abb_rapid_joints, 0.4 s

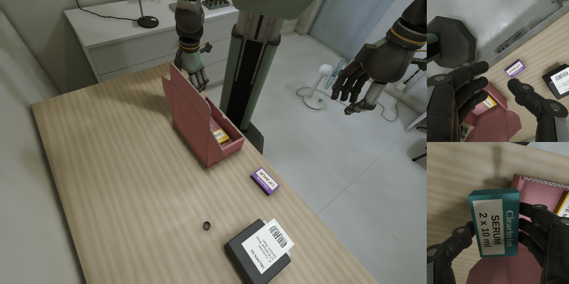R joints 103 45 -116 138 -72 -6 117, 348 -198 132, -1 -1 -100, 45 89 -1, 51, tips 0 -36 145, 23 33 147, 0 32 146, -23 32 147. L joints 127 43 -114 114 -81 25 -18, 482 229 313, 0 -1 -100, 100 10 0, 26, tips 0 22 144, 23 -21 146, 0 -21 146, -23 -21 147. Torso joints 772. Base. Camera 898 -36 625, -57 -4 -82, -22 97 10
T_ROB_R: MoveAbsJ [103.1,45.0,-116.2,137.9,-72.4,-5.8,116.7], vmax, fine, tool0;
T_ROB_R: g_MoveTo 51.1;
T_ROB_R: Set_thumb [0.0,-36.4,144.8];
T_ROB_R: Set_index [23.0,32.7,146.5];
T_ROB_R: Set_middle [0.0,32.5,146.5];
T_ROB_R: Set_ring [-23.0,32.3,146.6];
T_ROB_L: MoveAbsJ [127.4,43.4,-114.4,113.9,-81.3,24.9,-17.7], vmax, fine, tool0;
T_ROB_L: g_MoveTo 25.8;
T_ROB_L: Set_thumb [0.0,22.5,144.4];
T_ROB_L: Set_index [23.0,-21.0,146.5];
T_ROB_L: Set_middle [0.0,-21.0,146.5];
T_ROB_L: Set_ring [-23.0,-20.8,146.6];
Set_torso [772.4];
Set_base [0.0,0.0,0.0];

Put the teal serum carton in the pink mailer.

T_ROB_R: MoveAbsJ [100.6,32.8,-112.7,123.7,-70.9,-1.6,129.2], vmax, fine, tool0;
T_ROB_R: g_MoveTo 36.5;
T_ROB_R: Set_thumb [0.0,-21.7,141.9];
T_ROB_R: Set_index [23.0,26.2,145.1];
T_ROB_R: Set_middle [0.0,25.9,145.1];
T_ROB_R: Set_ring [-23.0,25.6,145.1];
T_ROB_L: MoveAbsJ [127.3,43.5,-114.3,114.2,-81.2,24.9,-17.5], vmax, fine, tool0;
T_ROB_L: g_MoveTo 26.3;
T_ROB_L: Set_thumb [0.0,22.9,144.6];
T_ROB_L: Set_index [23.0,-20.6,146.6];
T_ROB_L: Set_middle [0.0,-20.6,146.6];
T_ROB_L: Set_ring [-23.0,-21.4,146.8];
Set_torso [773.4];
Set_base [0.0,-0.1,0.0];
